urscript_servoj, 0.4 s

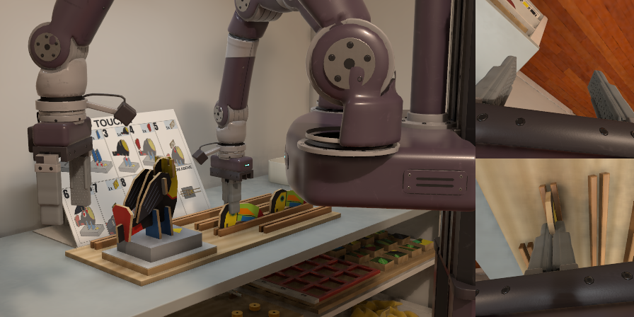R joints 47 42 42 79 -1 17 78, 318 -468 850, -1 0 -100, 82 -57 -1, 5. L joints -2 26 22 98 0 34 2, 452 174 1017, 0 0 -100, 0 100 0, 94. Torso joints 801. Base. Camera 73 1065 1267, 15 -97 -19, -99 -15 0
servoj([0.8230, 0.7308, 0.7388, 1.3784, -0.0142, 0.2970, 1.3662]) # right
rq_move(241) # right
servoj([-0.0381, 0.4580, 0.3774, 1.7167, -0.0048, 0.5897, 0.0426]) # left
rq_move(0) # left
set_torso([0.801])
set_base([0.000, 0.000, 0.0000])

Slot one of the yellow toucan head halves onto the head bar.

servoj([0.7529, 0.5094, 0.7294, 1.5317, -0.0790, 0.3676, 1.4964]) # right
rq_move(255) # right
servoj([-0.0367, 0.4581, 0.3776, 1.7168, -0.0040, 0.5894, 0.0404]) # left
